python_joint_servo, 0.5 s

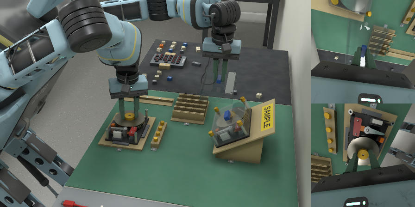R joints 158 1 -120 114 -63 53 158, 368 22 53, 0 0 -100, -90 -44 0, 31. L joints 131 23 -85 68 -86 100 -44, 626 161 143, 0 0 -100, -100 0 0, 13. Torso joints 319. Base. Camera 715 -1060 765, -20 83 -51, 97 23 0
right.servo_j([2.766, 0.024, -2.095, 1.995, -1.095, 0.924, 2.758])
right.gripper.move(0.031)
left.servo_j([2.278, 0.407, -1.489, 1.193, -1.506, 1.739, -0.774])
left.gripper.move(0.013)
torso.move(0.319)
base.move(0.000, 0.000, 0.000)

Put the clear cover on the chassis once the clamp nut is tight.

right.servo_j([2.650, 0.080, -2.001, 1.994, -1.211, 1.045, 2.284])
right.gripper.move(0.046)
left.servo_j([2.277, 0.407, -1.489, 1.193, -1.507, 1.738, -0.774])
left.gripper.move(0.000)
torso.move(0.320)
